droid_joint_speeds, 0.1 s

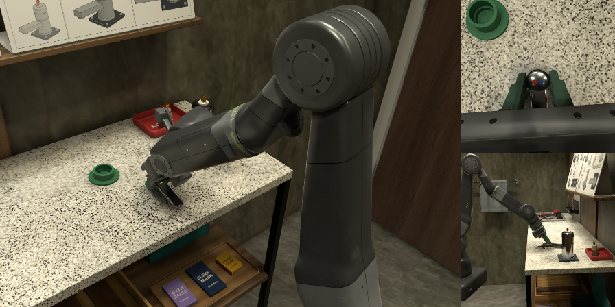R joints -23 24 104 -13 19 19, 562 126 840, 53 14 -83, 26 -97 0, 31. Torso joints 281. Base. Camera -210 382 1471, 72 -40 -56, -44 -90 8

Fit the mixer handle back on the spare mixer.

[-0.01, -0.10, -0.10, 0.11, 0.19, -0.11, 0.81, 0.001, 0.000, 0.000, 0.00]
